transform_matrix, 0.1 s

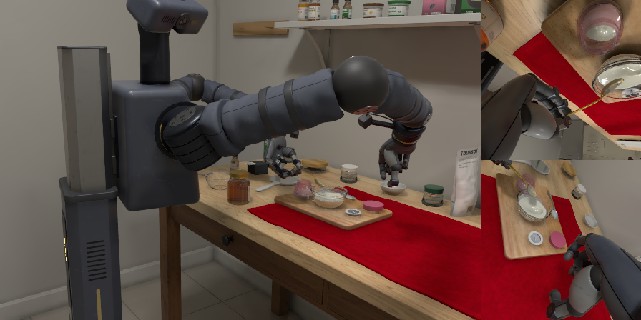R 573 -223 907, 0 0 -100, 47 88 0, 34, tips 16 13 110, 15 81 110, 6 44 74, -10 40 66, -22 39 60. L 466 27 891, 12 -98 -19, 44 -11 89, 0, tips 16 -38 124, 23 -49 123, 5 -49 122, -10 -40 66, -21 -39 60. Base. Camera -241 -1083 1230, 42 88 -23, 91 -43 2
right matrix: -0.883 0.468 -0.005 0.573 0.468 0.883 -0.002 -0.223 0.003 -0.004 -1.000 0.907; gripper: 0.034; thumb: 0.016 0.013 0.110; index: 0.015 0.081 0.110; middle: 0.006 0.044 0.074; ring: -0.010 0.040 0.066; little: -0.022 0.039 0.060
left matrix: 0.889 0.443 0.118 0.466 0.187 -0.115 -0.976 0.027 -0.418 0.889 -0.185 0.891; gripper: 0.000; thumb: 0.016 -0.038 0.124; index: 0.023 -0.049 0.123; middle: 0.005 -0.049 0.122; ring: -0.010 -0.040 0.066; little: -0.021 -0.039 0.060
base: 0.000 0.000 0.000

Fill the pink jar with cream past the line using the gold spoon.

right matrix: -0.884 0.468 -0.005 0.573 0.468 0.884 -0.002 -0.223 0.003 -0.004 -1.000 0.907; middle: 0.006 0.044 0.075; little: -0.021 0.039 0.060
left matrix: 0.831 0.512 0.216 0.471 0.221 0.053 -0.974 0.005 -0.510 0.857 -0.070 0.867; thumb: 0.017 -0.062 0.113; index: 0.020 -0.038 0.117; middle: 0.005 -0.042 0.118; ring: -0.010 -0.041 0.065
